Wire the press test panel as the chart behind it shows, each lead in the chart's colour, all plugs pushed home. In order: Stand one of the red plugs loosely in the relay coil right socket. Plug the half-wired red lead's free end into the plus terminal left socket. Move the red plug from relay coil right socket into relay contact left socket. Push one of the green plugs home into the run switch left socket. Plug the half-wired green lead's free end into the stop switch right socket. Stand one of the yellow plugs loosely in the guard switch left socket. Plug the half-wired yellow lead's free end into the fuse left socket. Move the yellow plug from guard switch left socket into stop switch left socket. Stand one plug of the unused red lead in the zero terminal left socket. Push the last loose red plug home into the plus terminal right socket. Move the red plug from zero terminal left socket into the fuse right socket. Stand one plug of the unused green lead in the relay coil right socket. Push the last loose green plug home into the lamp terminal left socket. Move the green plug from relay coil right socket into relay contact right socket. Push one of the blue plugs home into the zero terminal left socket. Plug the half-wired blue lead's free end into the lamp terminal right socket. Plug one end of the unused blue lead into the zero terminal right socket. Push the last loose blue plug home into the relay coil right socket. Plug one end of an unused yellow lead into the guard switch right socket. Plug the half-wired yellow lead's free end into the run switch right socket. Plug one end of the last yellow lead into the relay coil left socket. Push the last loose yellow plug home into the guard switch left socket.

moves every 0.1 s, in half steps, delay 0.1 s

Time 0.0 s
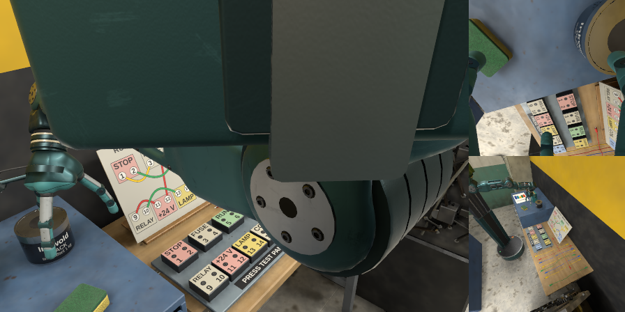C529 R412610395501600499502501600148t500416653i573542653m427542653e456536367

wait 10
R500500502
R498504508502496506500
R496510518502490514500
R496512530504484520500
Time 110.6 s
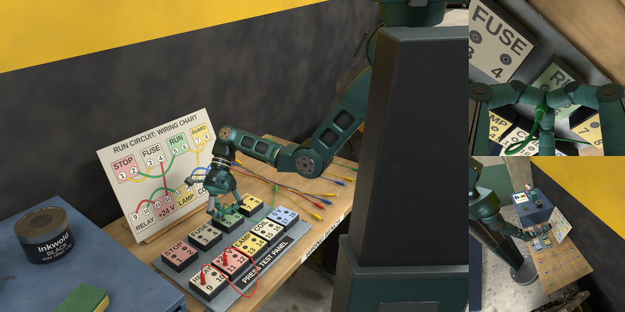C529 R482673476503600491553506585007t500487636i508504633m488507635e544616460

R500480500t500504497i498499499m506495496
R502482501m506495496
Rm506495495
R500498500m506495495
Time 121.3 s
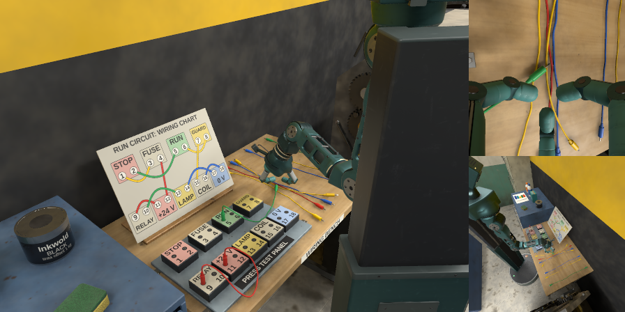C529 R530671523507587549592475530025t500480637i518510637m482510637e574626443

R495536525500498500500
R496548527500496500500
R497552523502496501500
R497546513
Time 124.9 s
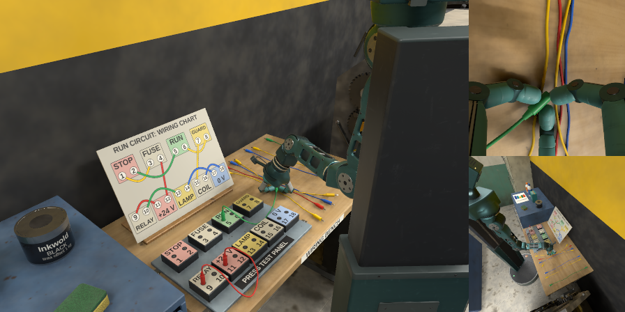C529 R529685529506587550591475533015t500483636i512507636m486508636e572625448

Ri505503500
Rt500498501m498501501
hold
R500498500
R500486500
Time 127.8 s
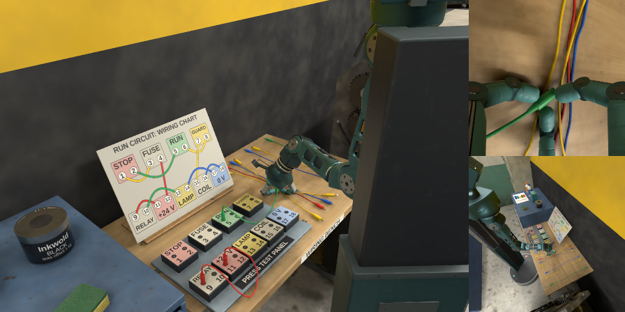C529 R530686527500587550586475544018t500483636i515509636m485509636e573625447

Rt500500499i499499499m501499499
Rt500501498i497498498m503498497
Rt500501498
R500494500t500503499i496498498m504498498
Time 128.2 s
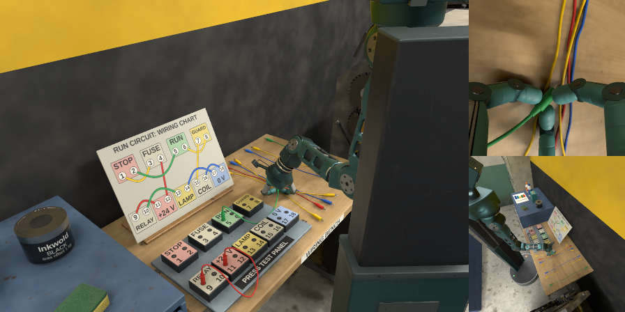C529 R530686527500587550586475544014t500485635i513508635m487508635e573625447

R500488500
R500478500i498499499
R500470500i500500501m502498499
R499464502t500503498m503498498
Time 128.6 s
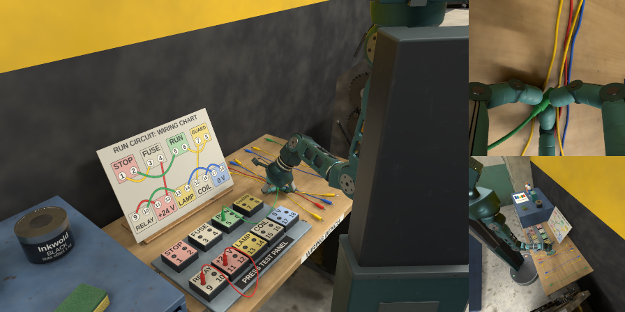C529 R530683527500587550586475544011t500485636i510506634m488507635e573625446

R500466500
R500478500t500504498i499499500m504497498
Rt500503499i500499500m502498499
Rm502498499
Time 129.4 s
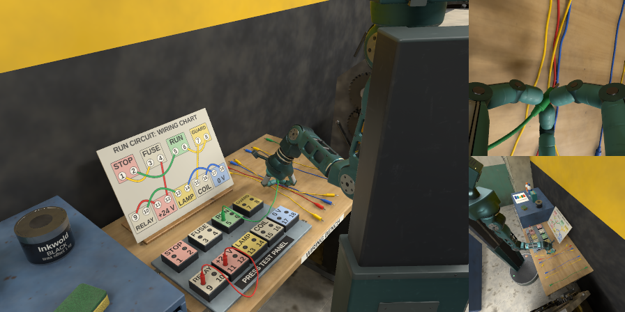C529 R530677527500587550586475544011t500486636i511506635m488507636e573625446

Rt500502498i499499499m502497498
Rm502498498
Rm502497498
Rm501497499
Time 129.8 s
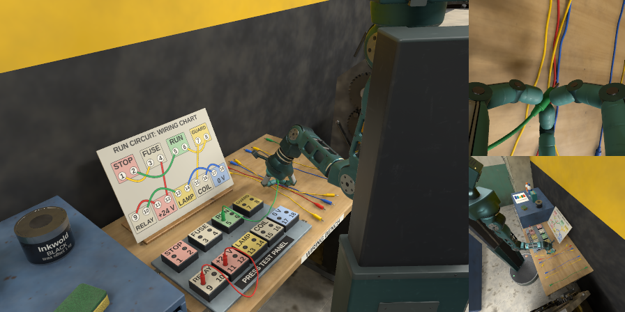C529 R530677527500587550586475544011t500486636i511506635m488507636e573625446

R500498500t500503498m502497498
R490486484498496499500t500504498i499499499m503496498
R477468465496492499500i498499499m503496498
R462450445493488496500m504496498
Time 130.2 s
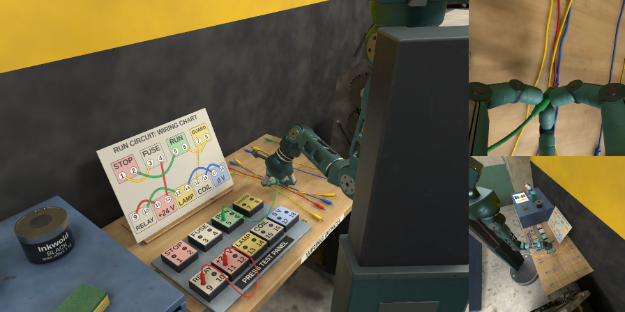C529 R528675525499587549585475546010t500486636i510506635m488507636e573625445

R452438432489484494500t500505497i497498498m505495496
R447432426488482495500m505495496
R446430424488480495500m506495495
R438436428487480494500t500506496m506494495
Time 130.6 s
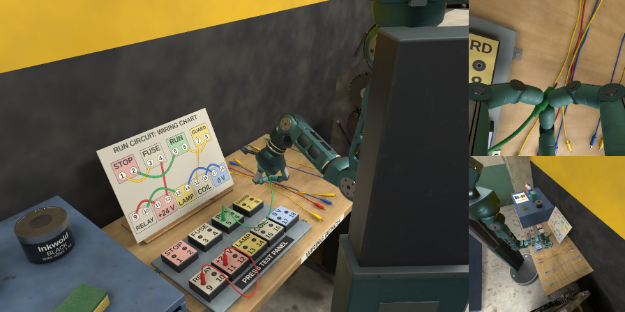C529 R518661509497590543578476558008t500486636i509505633m488507636e571625445

R425444433487480494500m506494495
R408456445487480497500i499499500m505494496
R395470458487482497500t500505497i500499501m505494496
R388484470487482494500t500504498i501500502m504495497
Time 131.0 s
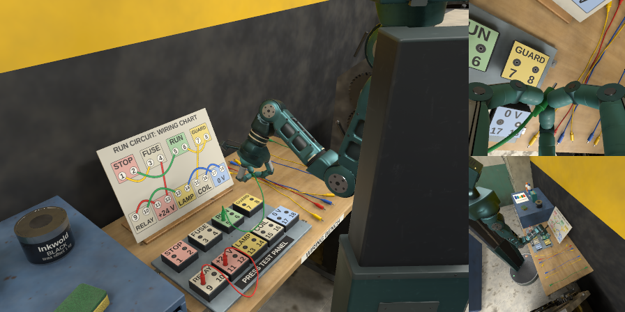C529 R500650495494594534568479571008t500486636i508505633m488507636e558622452

R384492474487480494500t500504497i501500501m504495496
R388498470487480497500i501500501m503495497
R396498456487480497500t500503497i502500501m503496497
R421498430488480495500m502496498
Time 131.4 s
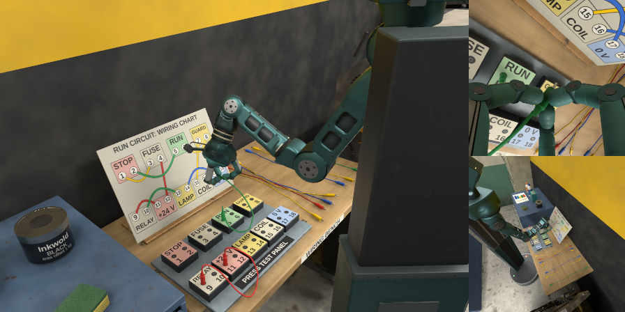C529 R475649488495597524555483581009t500486636i509505635m488507636e539614458

R450498404490480497500t500504497i501500500m503496497
R479500390488482498500t500505497i499499499m504495497
R497500384487482497500t500504498i500499500m503496498
R507500384488480495500i499499500m504495497
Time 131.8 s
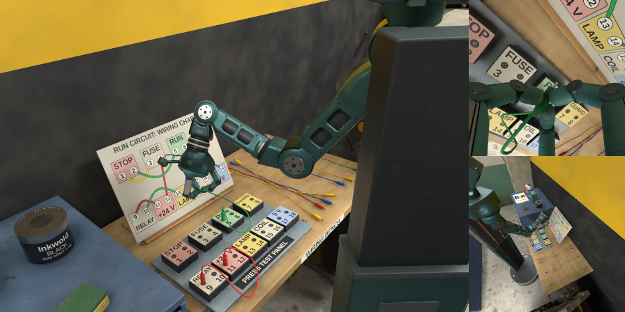C529 R466649469495599516544487589010t500486636i510506635m488507636e534612453

R509504385488480495500t500505497i499498499m504495496
R508526395487480494500t500504497i500499500m503495497
R507556410487482494500i500499499m504495496
R503582443488484495500i500499500m503496497
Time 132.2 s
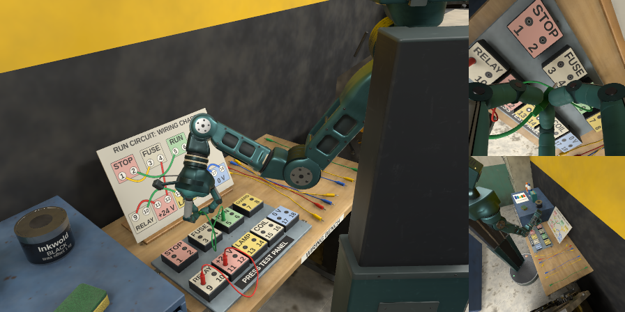C529 R468653442498600506528495596009t500486636i510506635m488507636e536615444

R499596479491486498500t500505497i500499500m504495497
R498586499494492501500i499498499m504495496
R497566503t500506496i498498498m505494495
R495538506i498498498m505494495
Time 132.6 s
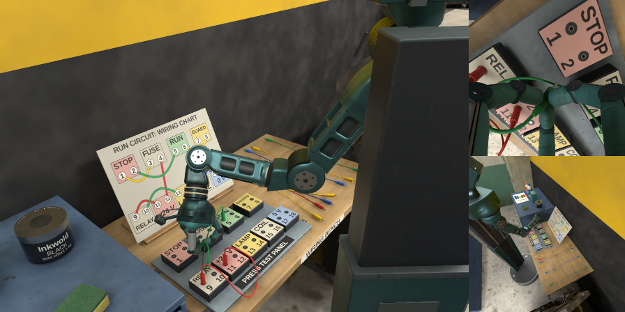C529 R468672437500600501520499598009t500486636i510506635m488507636e537615443

R490512510500500500500i498498499m505494496
R488496511t500505497i500499501m504494497
R488490511i501499501m504495497
R488490511i498499498m504495496
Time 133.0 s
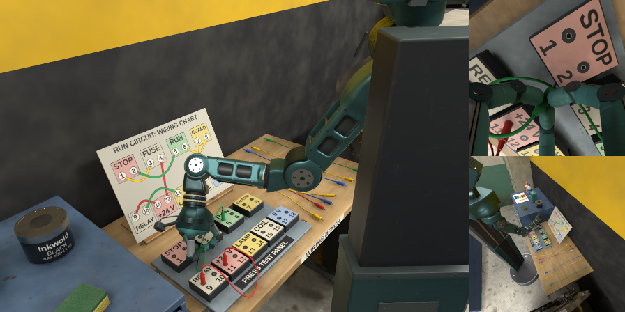C529 R466675438500600500520500598008t500487636i509505634m488507636e535614444

R488492511t500504498i499500499m504496497
R488494511m504495497
R488496511m504495497
R491498508m504495496
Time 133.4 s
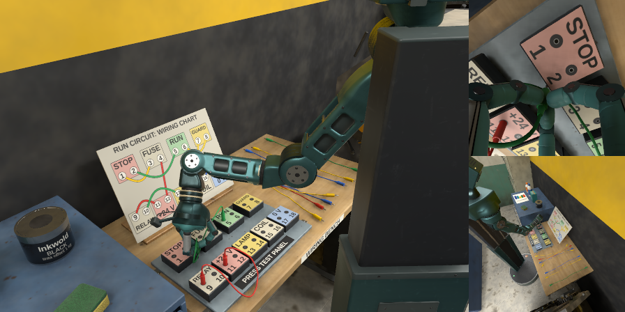C529 R464673441500600500520500598008t500487636i508505634m487507636e532612446

Ri499499499m506496496
R503492497t500505497i497498498m507496495
R507484495t500506497m508495495
R503480497i497498498
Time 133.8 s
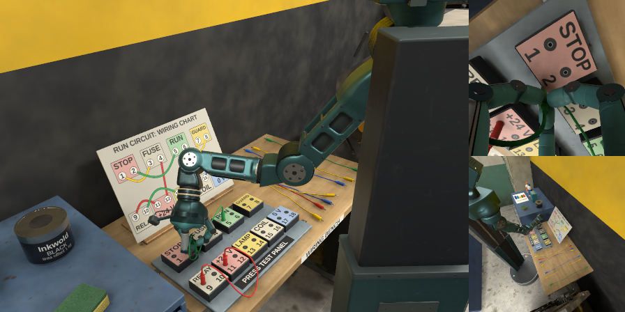C529 R463672441500600500520500598008t500487636i508505634m487507636e531612446

R495480503
R480486512m509495495
R468494520
R468500520
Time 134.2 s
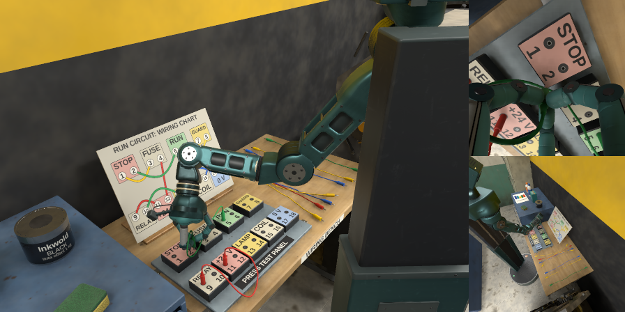C529 R460668443500600501520500598007t500487636i507504633m488507637e528609447

R472502516
R482500509
hold
hold
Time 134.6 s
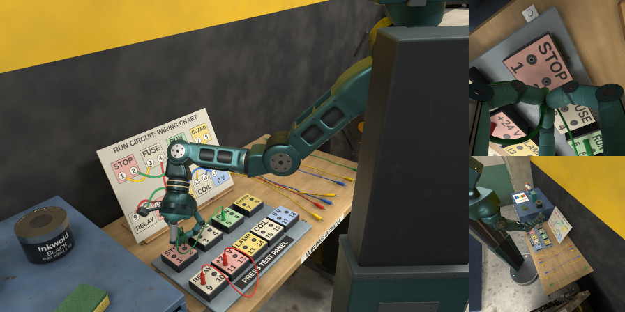C529 R455668445500600500520500598007t500487636i507504633m488507637e523605449

hold
hold
R497506500t500507496i495497497m510494493
R494512501t500510493i492495494m514492489
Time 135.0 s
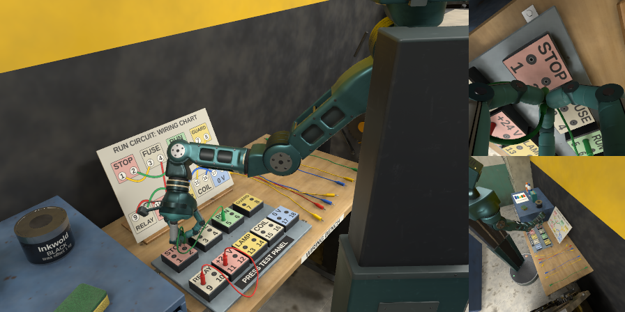C529 R456668445500600501520500598007t500487636i507504633m488507637e523605448

R497510500t500511493i491495494
R503508500i491495493m515491488
R504508501
R503508500
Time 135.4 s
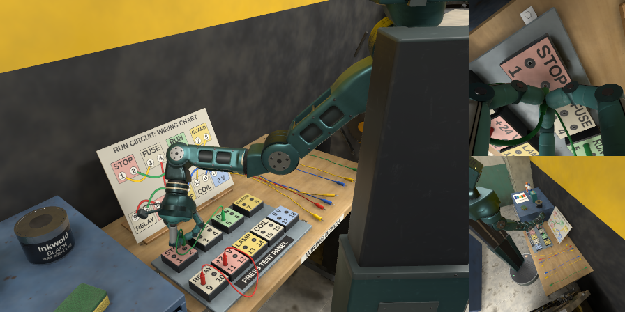C529 R455671445500600501520500598007t500487637i507504634m488507637e523605449

R500508500
R500510500
R500510500t500512491i489494491m517490486
R500512500t500514490i487493490m518489485
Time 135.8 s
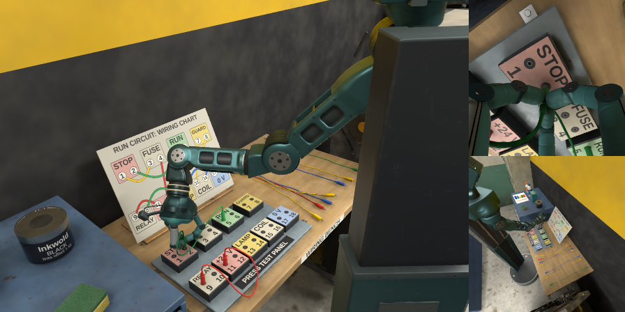C529 R455672445500600500520500598007t500487637i507504633m488507637e523605449

Rt500515489i486492488m520489483
hold
hold
R499500502
hold
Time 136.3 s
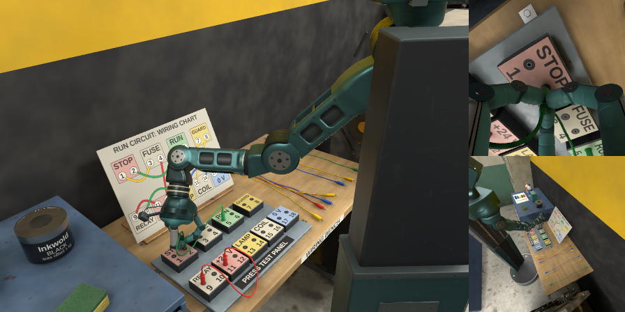C529 R455673445500600500520500598007t500488637i507504634m488507637e522604449

hold
hold
R500500500
hold
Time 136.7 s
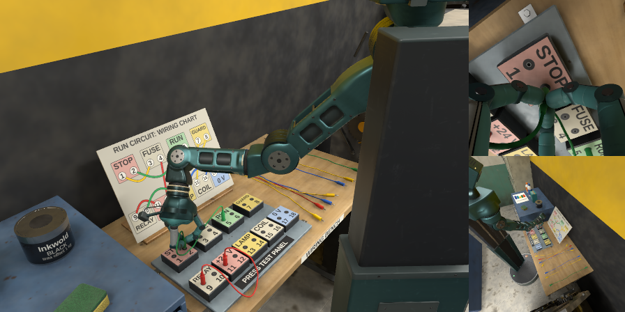C529 R455673446500600500520500598007t500488637i507504634m488507637e523605449

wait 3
Rt500514490i487493490m518489485
Rt500507494i495497495m510494491
Rt500498498i504502501m501500497
Rt500495500i508504503m497502500
Ri509505504m497502500
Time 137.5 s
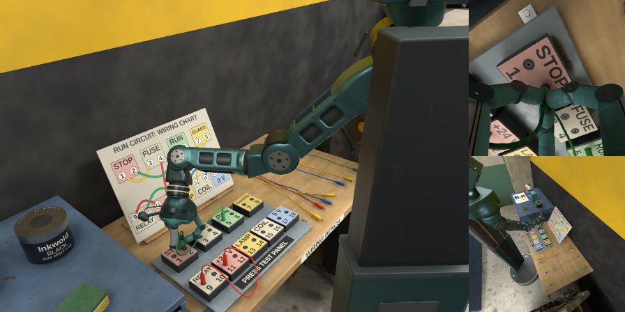C529 R455673446500600501520499598009t500486636i508505634m488507636e523605449

Rt500496500i506503502m497502500
Rt500499500m499501500
hold
R503498500
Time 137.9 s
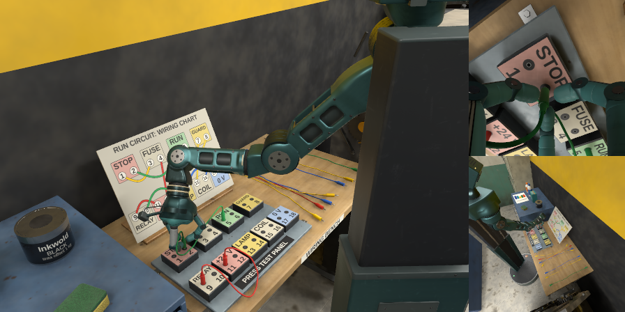C529 R455672446500600501520500598019t500482636i516509636m485509636e523605449

R505496497498500499500i499500500
R507492495
R504486498
R503486500
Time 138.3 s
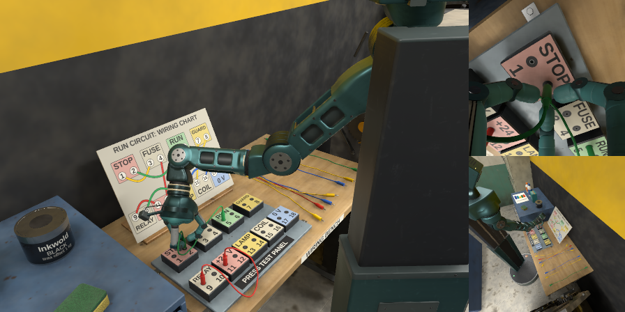C529 R456671445500600500520500598019t500482636i515509636m485509636e523605449

hold
hold
Rt500503500i498499500m502499500
Rt500505500i496498500m504498500
Rt500505500i496498500m504497500
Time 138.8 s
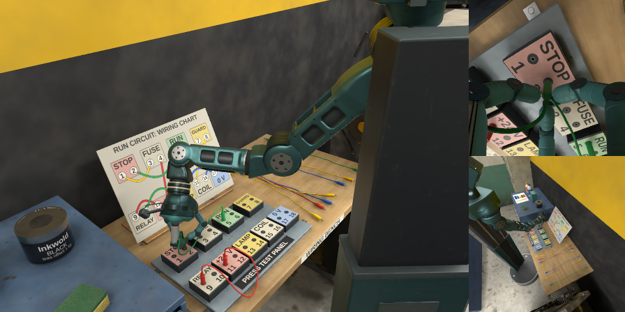C529 R456670445500600500520500598014t500485636i513508636m486508637e524606448

Rt500504500i496497500m504497500
Rt500504500i496497500m504497500
Rt500504500i496497500m504497500
Rt500499500i500500499m505497500
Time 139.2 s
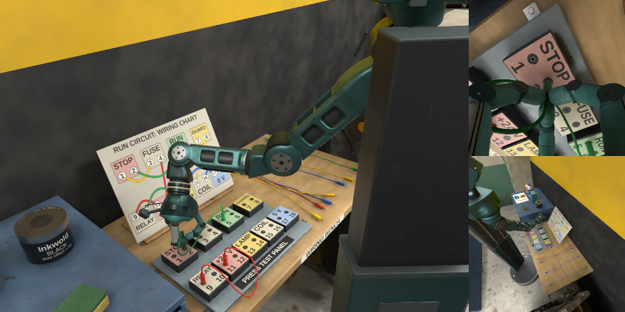C529 R456670445500600500520500598006t500489637i510506638m490506637e524606448

Rt500510493i487492489m513493490
Rt500518485i477487477m523487477
Rt500519484i476486476m523487475
hold
R500506500t500519484
